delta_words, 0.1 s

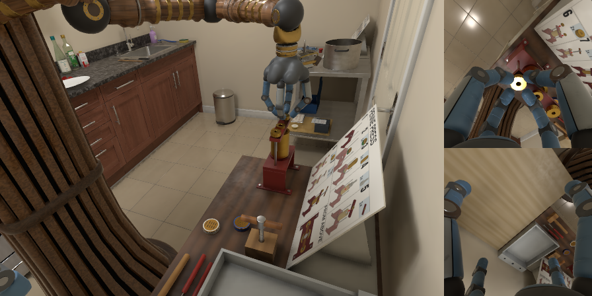R -269 221 39, 0 100 0, 43 0 90, 195, tips 0 -110 179, 109 0 179, 0 109 179, -109 0 179. L 167 365 766, 0 100 0, 91 0 -42, 29, tips 0 26 177, 23 0 176, 0 -23 176, -24 0 176. Camera 590, -5 53 85, 100 10 0

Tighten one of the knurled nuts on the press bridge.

R right 1 tipaway 0 L down 5 tipaway 0 open 8t500502502i506500503m500494503r495500503
